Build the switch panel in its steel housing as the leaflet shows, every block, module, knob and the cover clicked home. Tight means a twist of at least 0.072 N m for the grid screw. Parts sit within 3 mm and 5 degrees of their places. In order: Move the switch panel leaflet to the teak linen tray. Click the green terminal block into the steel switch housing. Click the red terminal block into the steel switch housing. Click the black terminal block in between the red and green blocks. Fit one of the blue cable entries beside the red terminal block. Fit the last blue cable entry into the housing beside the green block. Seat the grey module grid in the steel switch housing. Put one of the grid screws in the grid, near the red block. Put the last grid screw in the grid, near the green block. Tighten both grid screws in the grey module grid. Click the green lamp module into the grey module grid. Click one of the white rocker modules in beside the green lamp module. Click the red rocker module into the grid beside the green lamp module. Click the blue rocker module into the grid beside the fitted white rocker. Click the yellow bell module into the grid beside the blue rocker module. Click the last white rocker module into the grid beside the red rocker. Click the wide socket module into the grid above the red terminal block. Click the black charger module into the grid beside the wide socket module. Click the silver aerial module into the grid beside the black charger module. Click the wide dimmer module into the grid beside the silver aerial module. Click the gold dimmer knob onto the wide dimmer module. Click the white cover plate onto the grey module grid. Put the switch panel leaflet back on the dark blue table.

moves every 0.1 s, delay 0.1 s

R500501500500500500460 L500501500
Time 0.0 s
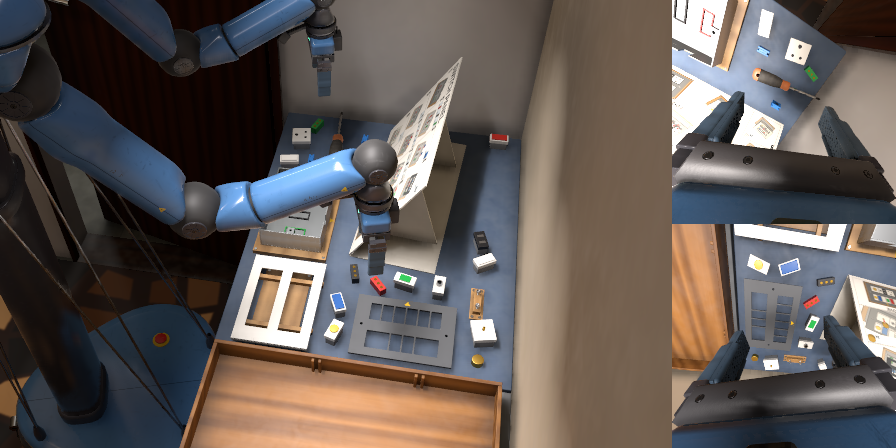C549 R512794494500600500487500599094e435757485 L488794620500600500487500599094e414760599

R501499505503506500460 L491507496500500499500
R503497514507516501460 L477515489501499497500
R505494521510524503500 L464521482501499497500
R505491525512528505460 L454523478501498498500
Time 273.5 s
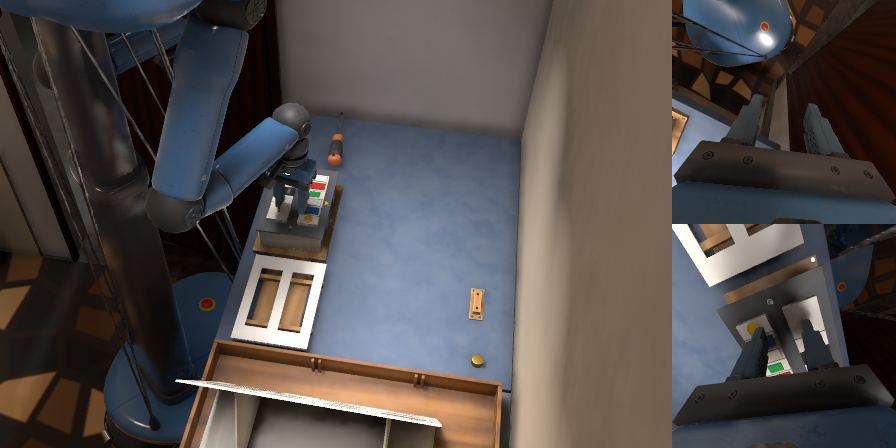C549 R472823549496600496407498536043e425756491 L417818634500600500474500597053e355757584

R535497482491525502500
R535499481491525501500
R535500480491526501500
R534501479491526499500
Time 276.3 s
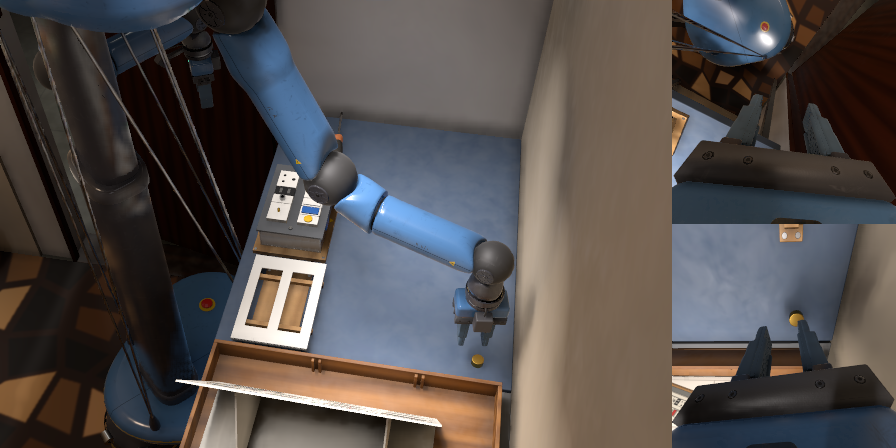C549 R562831466498600499600502494035e494757504 L417818634500600500474500597053e355757584

R506513494500506499500
R501509498500502499500
hold
hold
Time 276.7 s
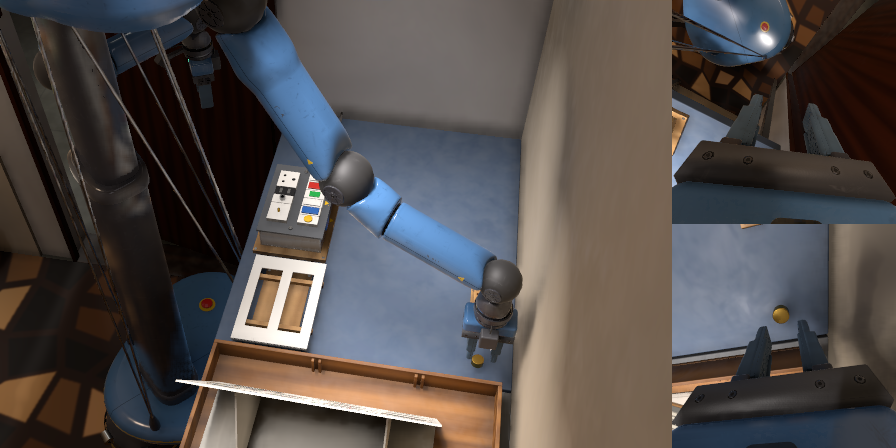C549 R565836462500600500598500482035e500753500 L417818634500600500474500597053e355757584

hold
hold
hold
R501512505
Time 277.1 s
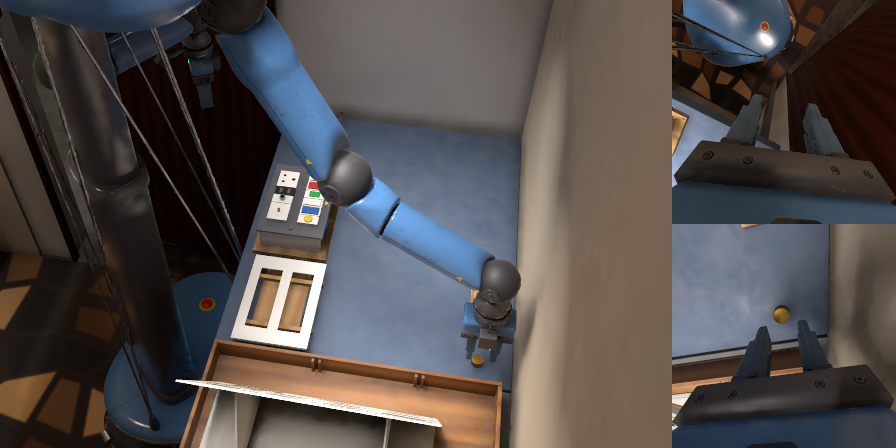C549 R565836463500600500598500482035e499753500 L417818634500600500474500597053e355757584

R500523509
R500523506
R501518502
R501512500
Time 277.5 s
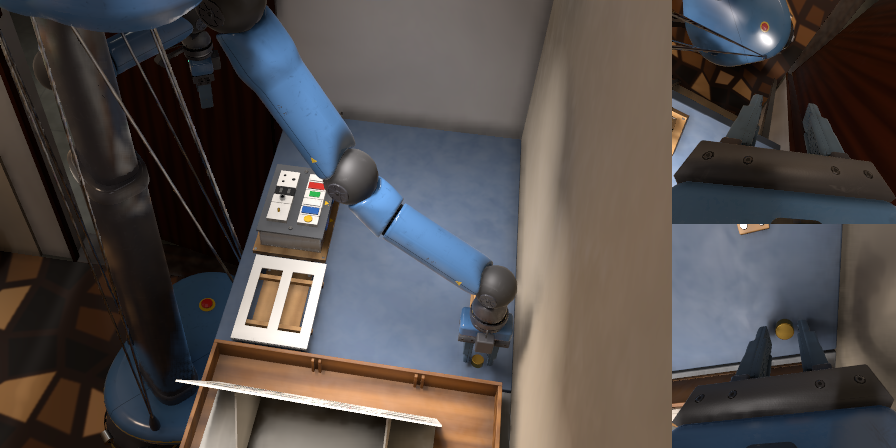C549 R565844465500600500598500482035e502751500 L417818634500600500474500597053e355757584

R500508499
R501504499
hold
hold
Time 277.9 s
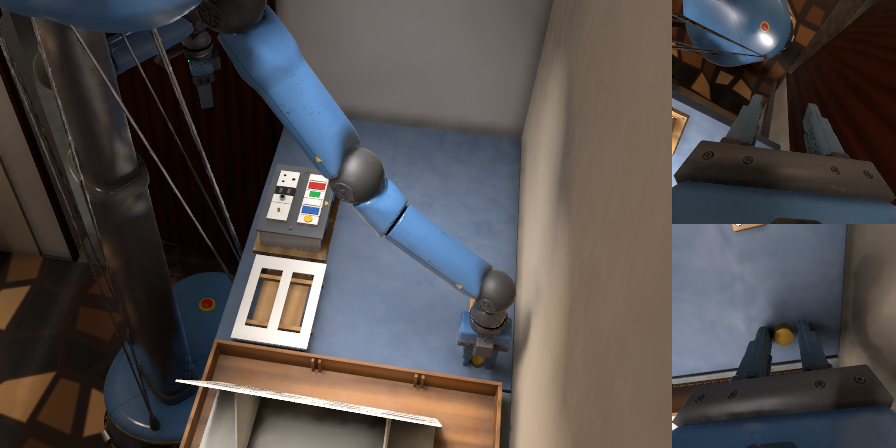C549 R565846465500600500598500482035e504749498 L417818634500600500474500597053e355757584

R500502500500500500479
hold
hold
hold
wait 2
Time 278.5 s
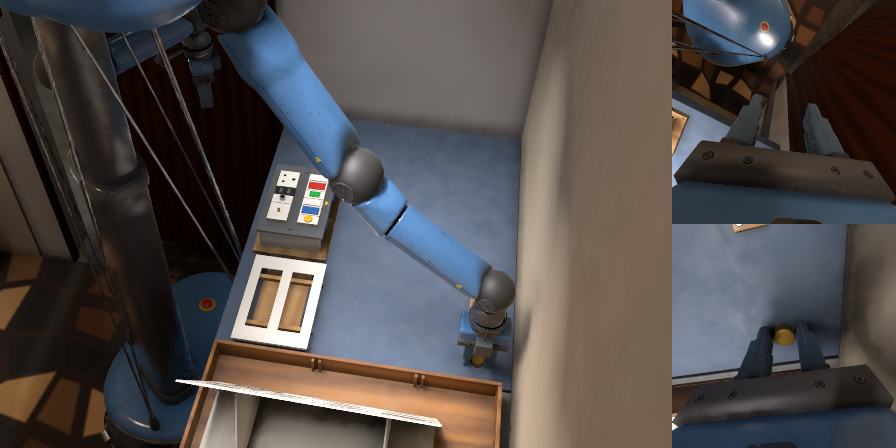C549 R565846465500600500598500482025e504749499 L417818634500600500474500597053e355757584

hold
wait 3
R502502499
hold
hold
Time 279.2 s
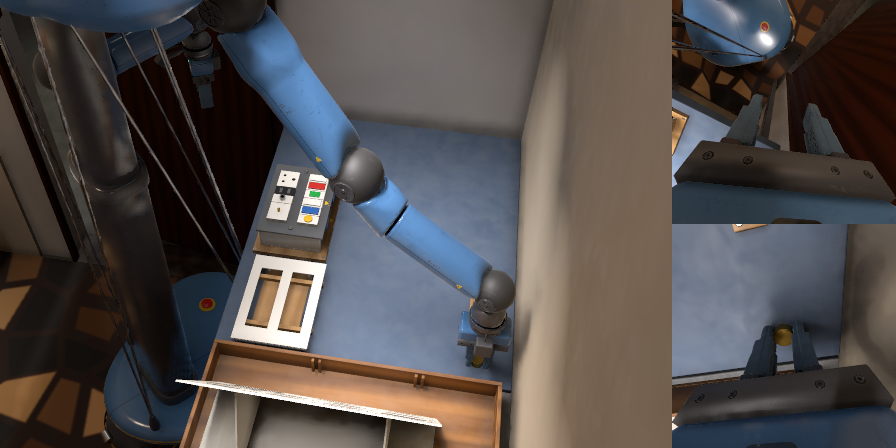C549 R565846465500600500598500482023e504749498 L417818634500600500474500597053e355757584

hold
R498494503500498500500
R495486508500495500500
R487484520500490501500
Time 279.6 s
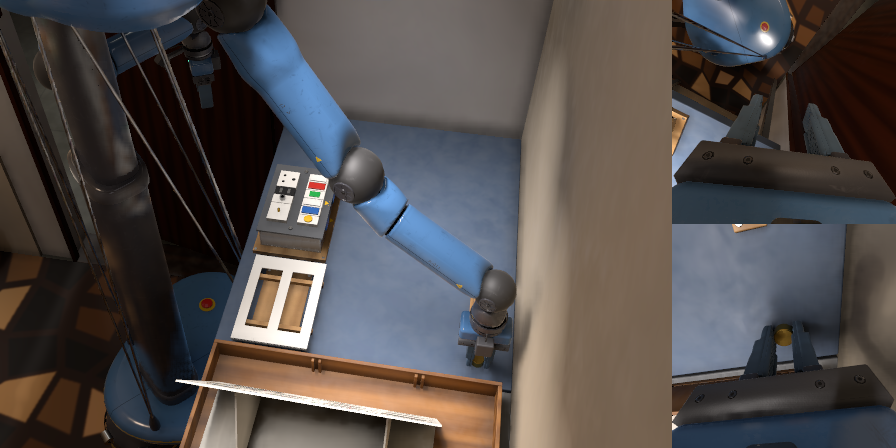C549 R565845465500600500599500484023e503751499 L417818634500600500474500597053e355757584

R479486531500484501500
R473489538499481501500
R472490540499479502500
R472491540500479502500
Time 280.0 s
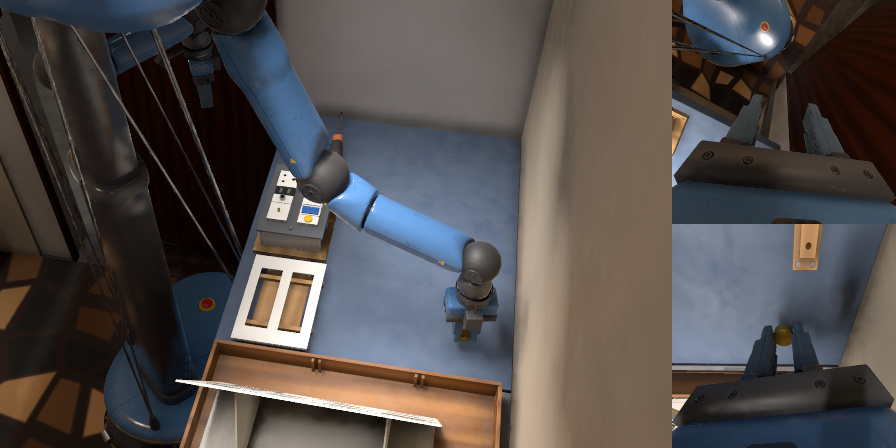C549 R557838477500600499600500505023e487762511 L417818634500600500474500597053e355757584

R473492540500479502500
R473493540500479502500
R472493540500479502500
R472493540501479502500
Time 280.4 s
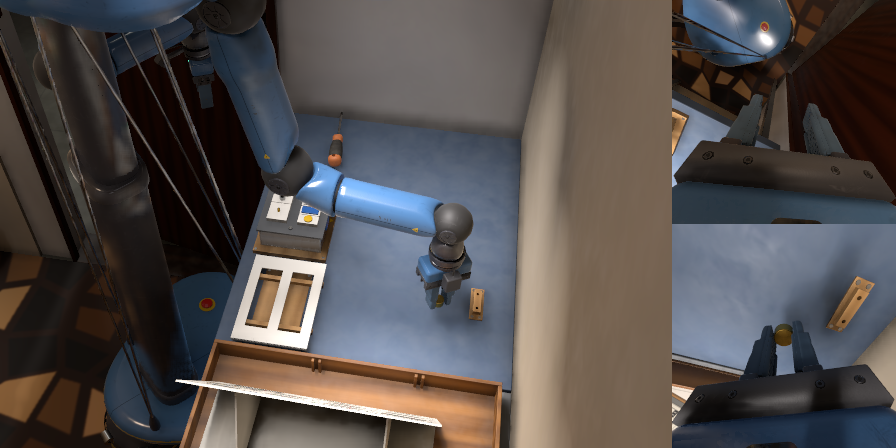C549 R546834495498600497593503536023e471767520 L417818634500600500474500597053e355757584

R472494540501479502500
R472494540501479502500
R472494540501479501500
R472494540501479501500
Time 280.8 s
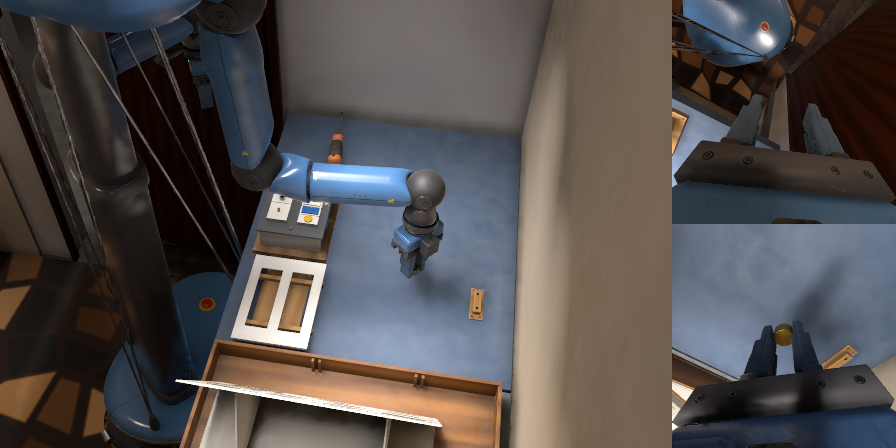C549 R533830513496600497577505564023e457769525 L417818634500600500474500597053e355757584

R472494540501479502500
R472495540502478501500
R471495539502479501500
R471495539502479501500
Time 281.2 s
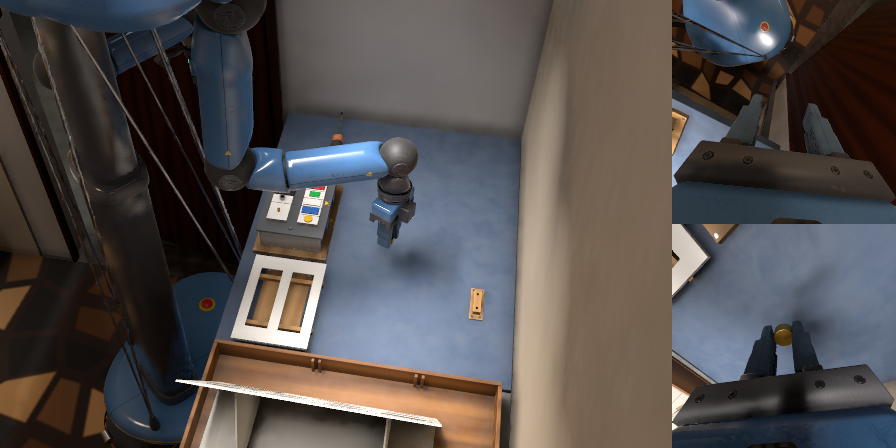C549 R521827531496600496553505585023e444768525 L417818634500600500474500597053e355757584

R471494540502479501500
R471494539502479501500
R470495539502479500500
R470495539502479500500
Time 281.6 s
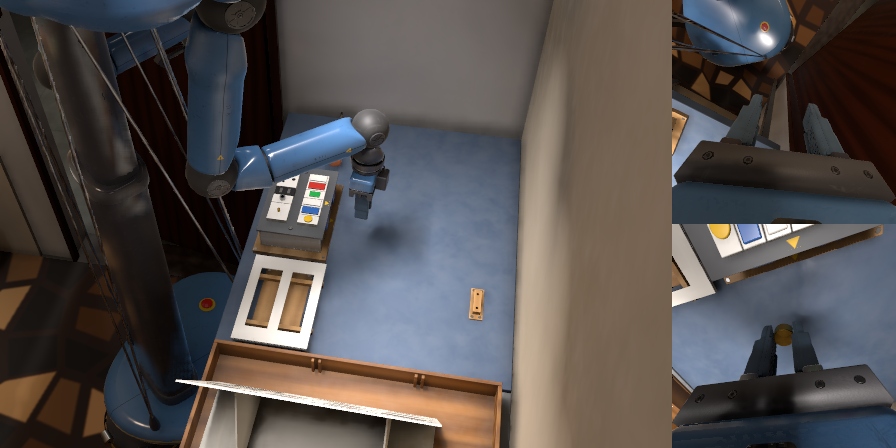C549 R509824548496600497523504597023e437767518 L417818634500600500474500597053e355757584

R470494539502479500500
R471494539502479500500
R470494539502479500500
R470494539502479500500
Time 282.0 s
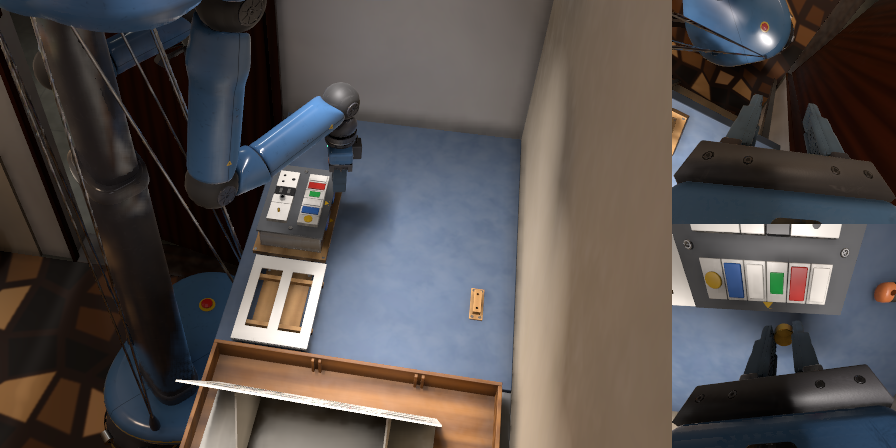C549 R496821565499600498491502600023e439766511 L417818634500600500474500597053e355757584

R471494539502479500500
R473495536502480500500
R475495532501483500500
R481497525501487500500
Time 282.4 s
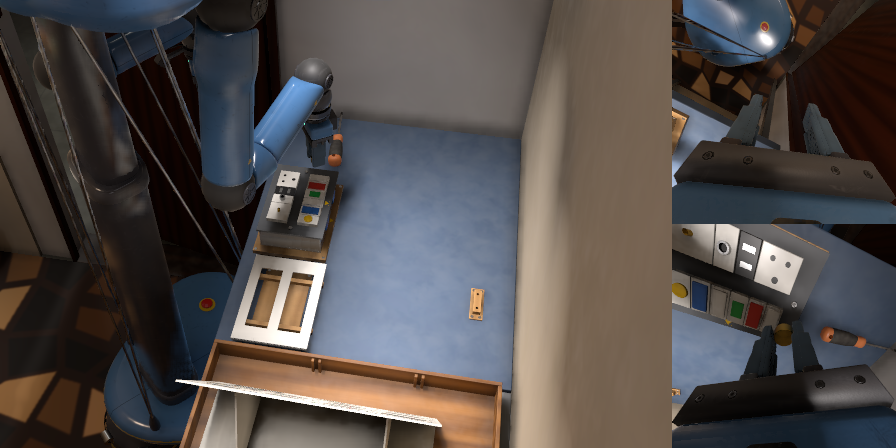C549 R483818582500600499461501592023e447767511 L417818634500600500474500597053e355757584

R488498517501491501500
R494499508500495501500
hold
R500501501
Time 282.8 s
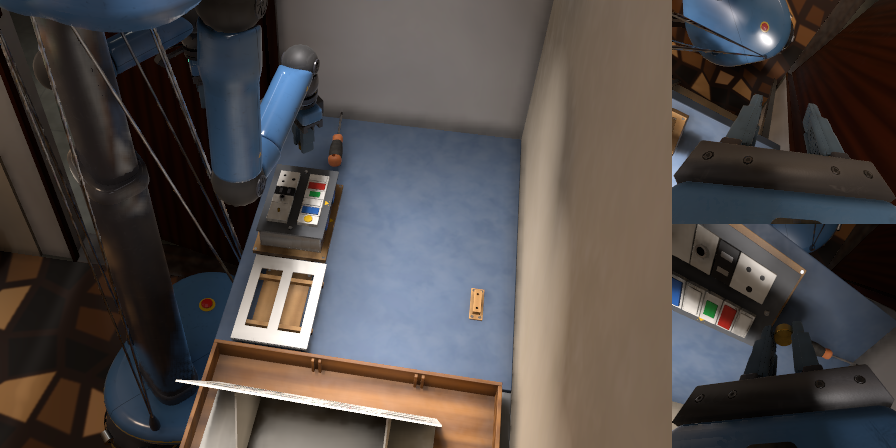C549 R478816589500600500448500585023e450768515 L417818634500600500474500597053e355757584

hold
hold
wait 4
B499500497
B497501487
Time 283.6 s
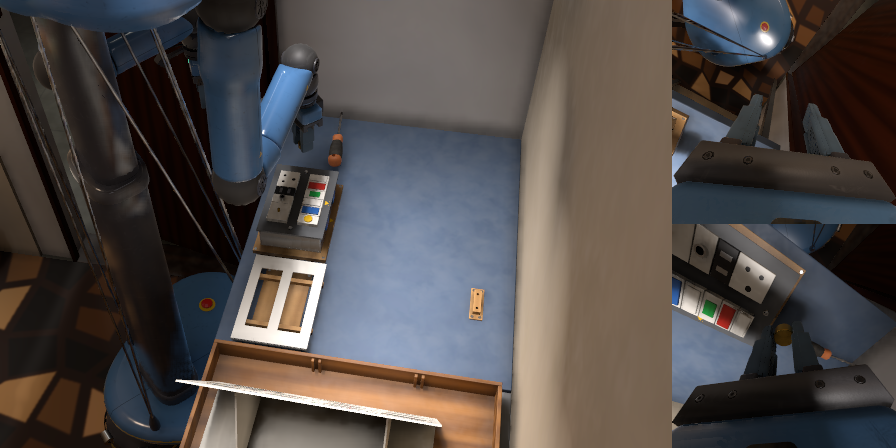C549 R478816589500600500448500585023e451768515 L417818634500600500474500597053e355757584

R499501500 B494503473
B491505460
B488507449
B486508439
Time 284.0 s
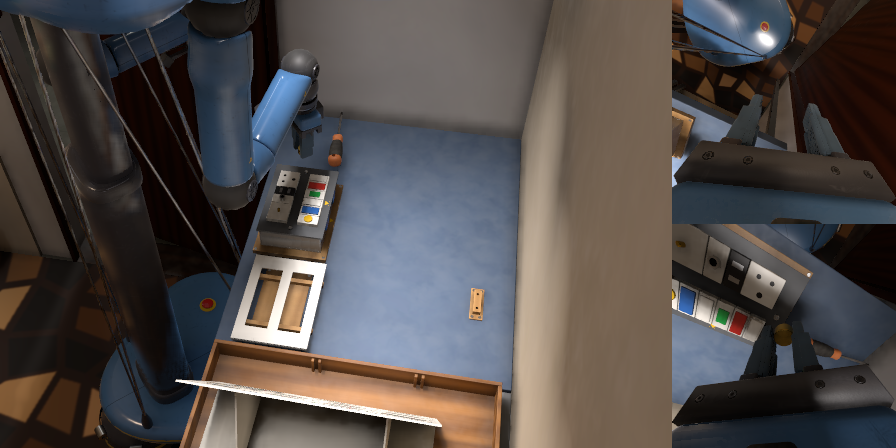C549 R477816584500600500455500589023e445768511 L421818633500600500482500598053e355757587

B485509432
B485509429
B484509428
B485509431
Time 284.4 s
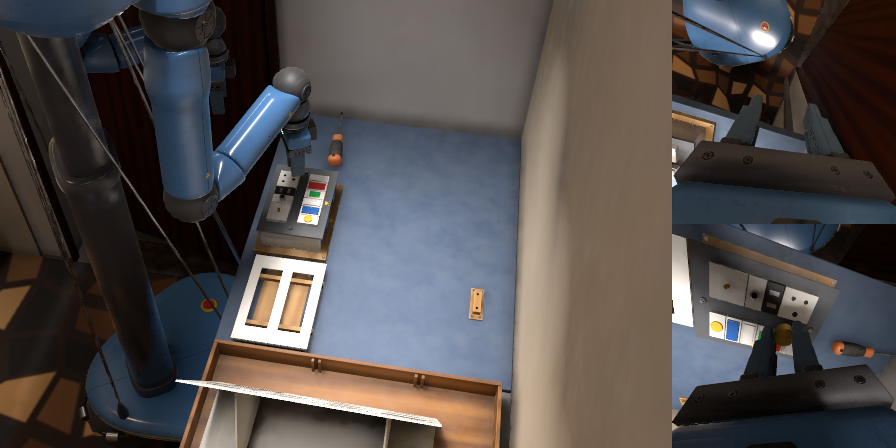C549 R473816568500600500473500596023e427768504 L428818628500600500502500600053e354757597

B486508436
B488507443
B489506453
B492504466
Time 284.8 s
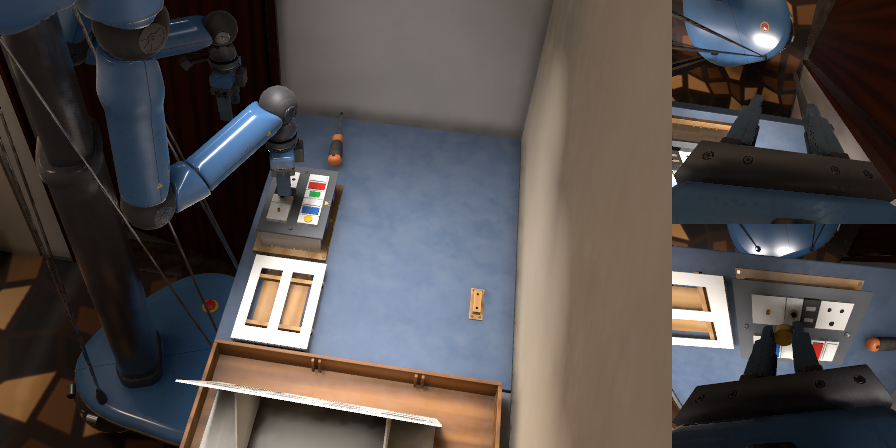C549 R467816554500600500493500600023e409768501 L434818622500600500521500598053e356757606

B496502480
hold
hold
hold
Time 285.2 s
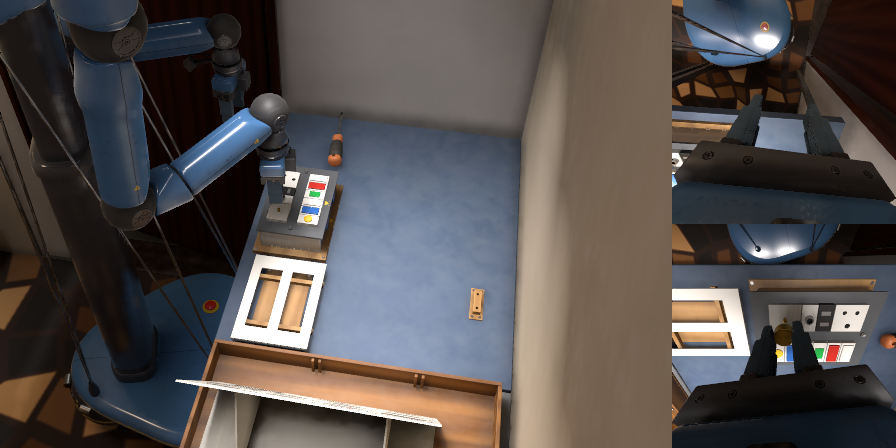C549 R464816550500600500500500600023e403768500 L436818619500600500528500596053e357757609

hold
hold
R499510501
R499519501500501500500
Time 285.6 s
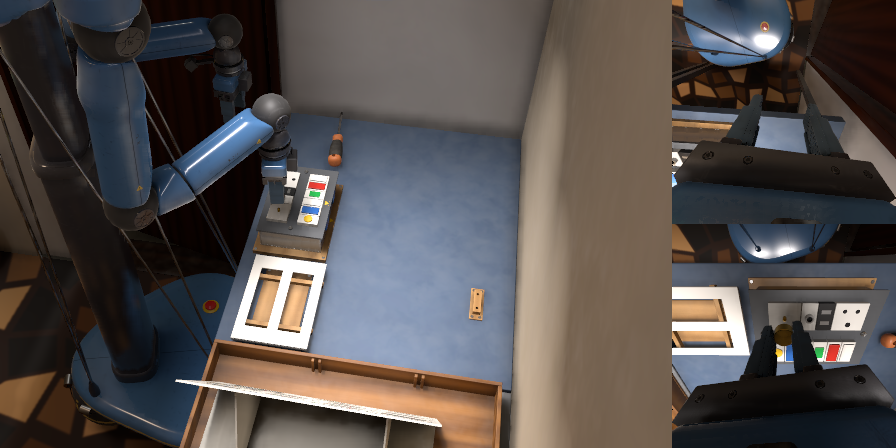C549 R464816550500600500500500600023e403768500 L436818619500600500528500596053e357757609

R500518500
R500514500
R500508500
hold
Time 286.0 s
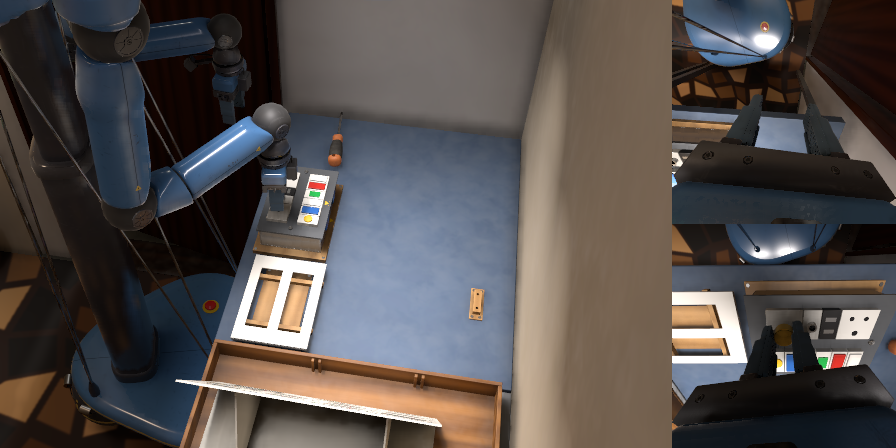C549 R464823550499600500501500600023e402768500 L436818619500600500528500596053e357757609

hold
R500501500
R501503500
R501504500
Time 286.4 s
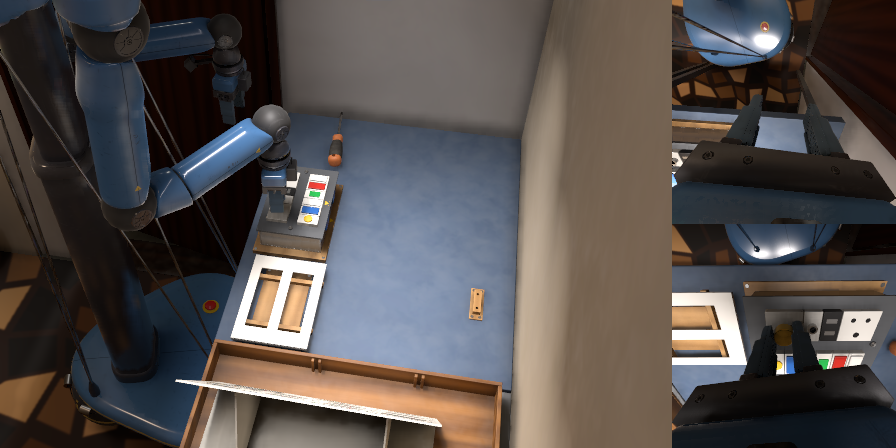C549 R464823550500600500501500600023e402768500 L436818619500600500528500596053e357757609

R501505500
R500507500
R500507501
R500506501
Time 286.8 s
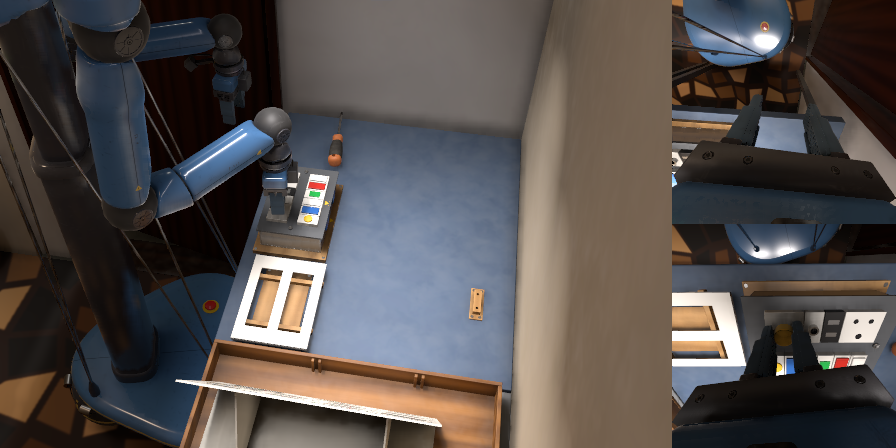C549 R464825550500600500501500600023e402768500 L436818619500600500528500596053e357757609

R500506500
R500507500
R500508500
R500510500
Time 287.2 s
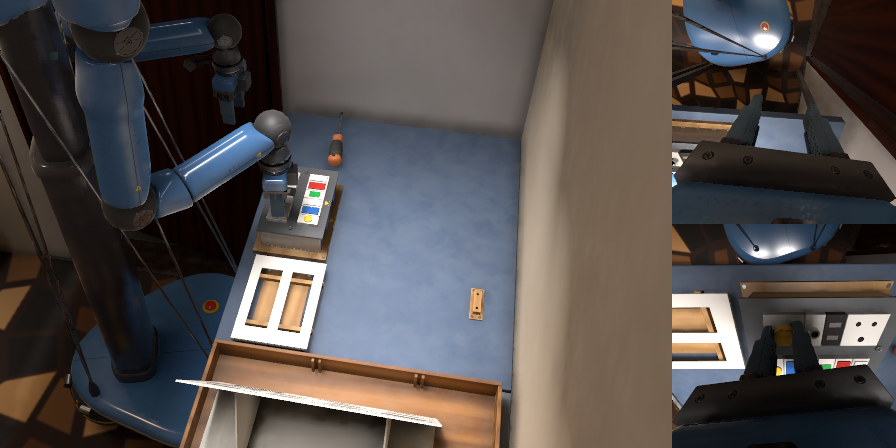C549 R464827550500600500501500600023e403768500 L436818619500600500528500596053e357757609

R500513500
R501502500
hold
hold
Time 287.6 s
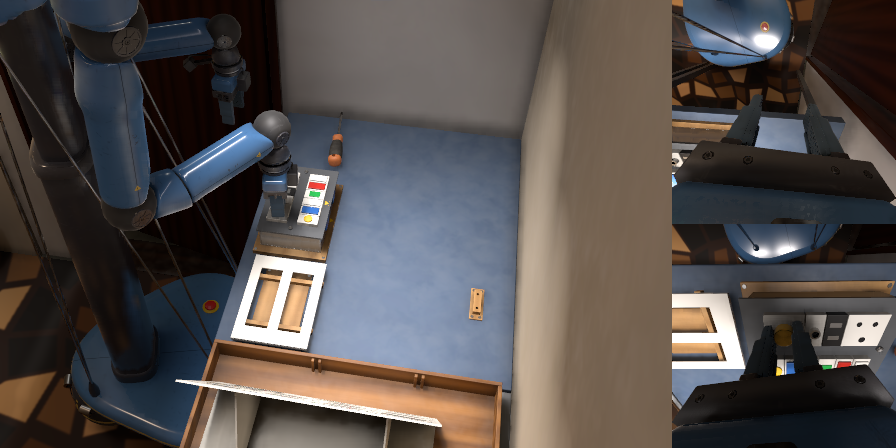C549 R464827550500600500501500600023e403768500 L436818619500600500528500596053e357757609

hold
hold
hold
R500502501500500500510
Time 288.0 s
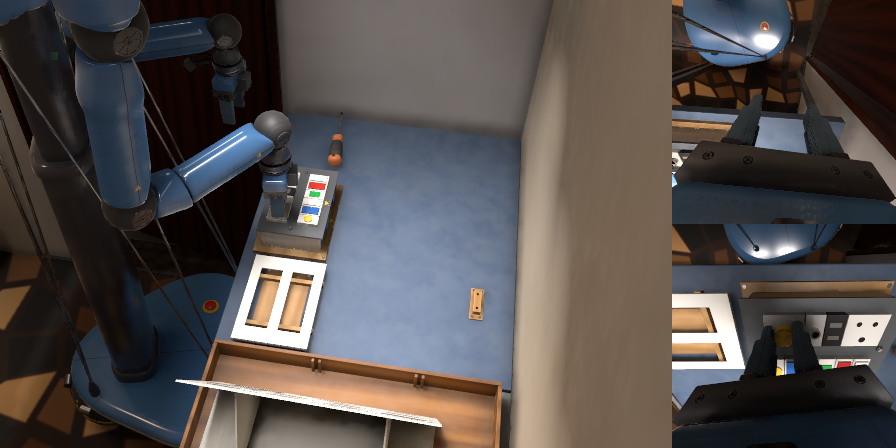C549 R464827550500600500501500600023e403768500 L436818619500600500528500596053e357757609

R500503501500500500509
hold
hold
hold
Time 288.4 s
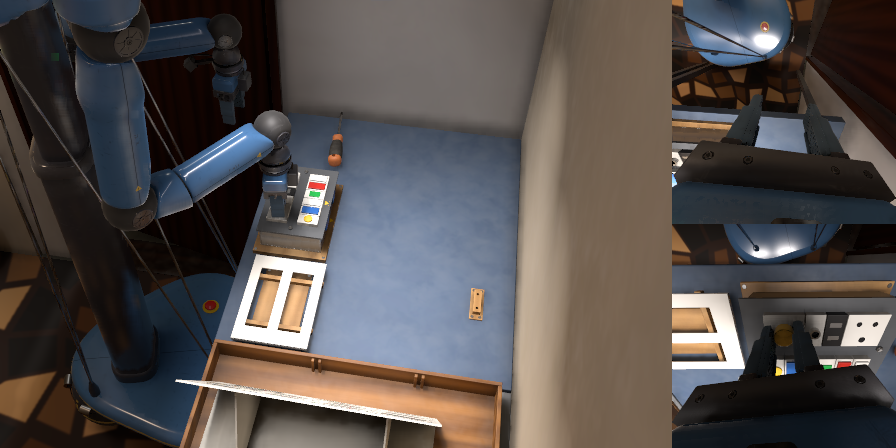C549 R464827550500600500501500600024e403768500 L436818619500600500528500596053e357757609

R500501500
hold
hold
hold
hold
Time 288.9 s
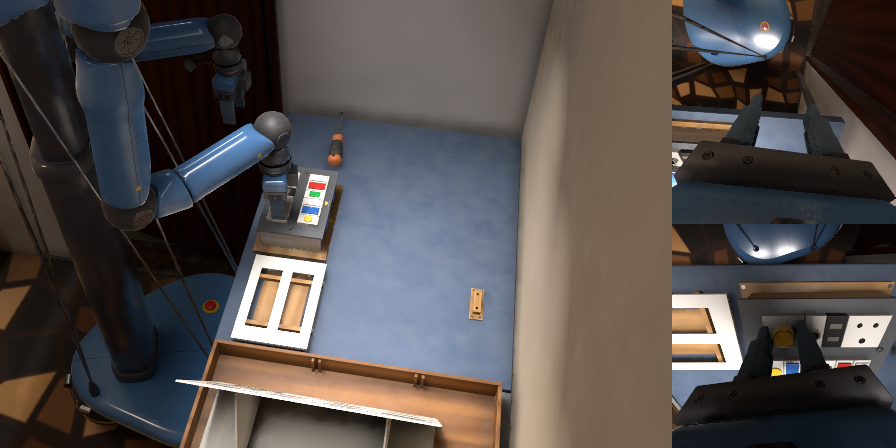C549 R464827550500600500501500600032e402768500 L436818619500600500528500596053e357757609

R500492499500501500500
R500484496500504500500
R501486489500511500500
R501492483500517500500
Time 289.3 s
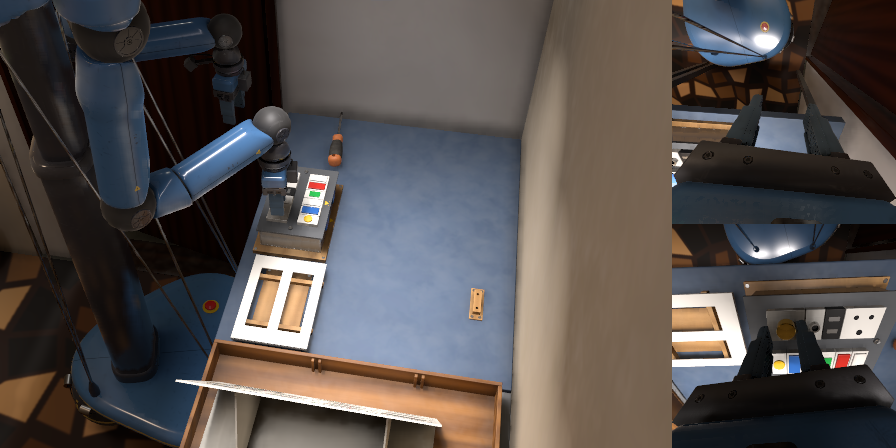C549 R464823549500600500506500600032e402768500 L436818619500600500528500596053e357757609

R501496479500522500500
R502499476500525500500
R502501473499527500500
R502502471499529500500
